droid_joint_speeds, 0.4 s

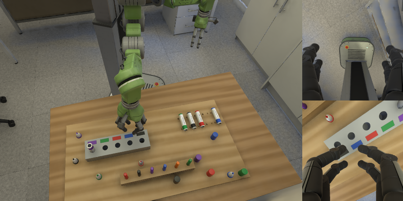R joints 73 -13 85 47 118 147 -130, 203 -631 129, -1 -14 -99, -100 6 0, 22, tips 19 -19 147, 18 18 146, -18 18 146, -18 -19 146. L joints -24 -40 90 66 112 157 -133, 384 59 79, 0 0 -100, 0 -100 0, 126, tips 18 74 147, 18 -74 147, -18 -74 147, -18 74 147. Torso joints 652. Base. Camera 354 -933 831, -13 53 -84, 96 26 2

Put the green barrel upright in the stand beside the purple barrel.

[-0.43, 0.23, 0.18, -0.71, -0.17, 0.37, -0.32, 0.81, 0.000, 0.000, 0.000, 0.000, 0.000, 0.000, 0.000, 0.000, 0.000, 0.000, 0.000, 0.000, 0.00, 0.00, 0.00, 0.00, 0.00, 0.00, 0.00, 0.00, 0.000, 0.000, 0.000, 0.000, 0.000, 0.000, 0.000, 0.000, 0.000, 0.000, 0.000, 0.000, 0.000, 0.000, 0.000, 0.000]
